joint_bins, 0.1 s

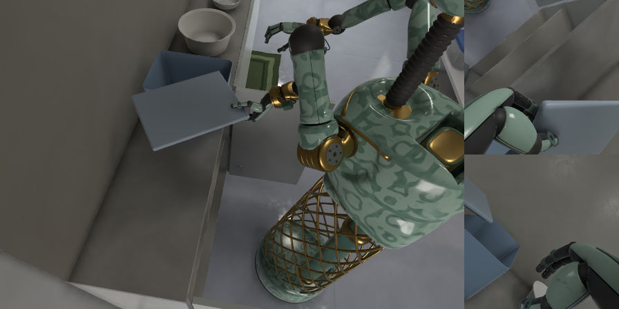R joints 141 24 22 109 -50 21 4, 493 -58 591, 40 34 -85, 65 55 53, 40, tips 13 13 104, 18 66 105, 3 66 105. L joints 140 -10 36 127 -86 -75 -17, 360 204 557, 58 81 10, -3 -10 99, 12, tips 14 -26 104, 17 -50 105, 4 -50 105. Torso joints 780. Camera -91 581 1198, 42 -36 -83, -59 -80 5

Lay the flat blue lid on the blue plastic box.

128 128 128 128 128 128 128 127 128 128 128 128 128 128 128 128 128 128 128 126 126 111 136 121 0 128 128 128 128 128 128 128 128 128 128
